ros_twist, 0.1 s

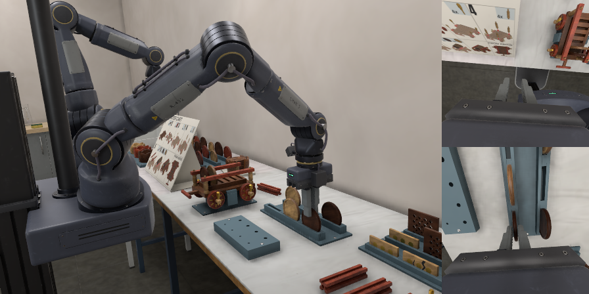R 526 -334 72, 0 0 -100, 100 0 0, 11. L 319 263 292, 0 0 -100, -1 -100 0, 26. Base. Camera -44 -1048 440, 41 89 -20, 90 -43 -8

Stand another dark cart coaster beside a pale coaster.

right_twist: {linear: {x: 0.000, y: 0.000, z: 0.000}, angular: {x: 0.00, y: 0.00, z: 0.00}}
right_gripper: {position: 0.000}
left_twist: {linear: {x: 0.000, y: 0.000, z: 0.000}, angular: {x: 0.00, y: 0.00, z: 0.00}}
left_gripper: {position: 0.026}
cmd_vel: {linear: {x: 0.000, y: 0.000}, angular: {z: 0.00}}
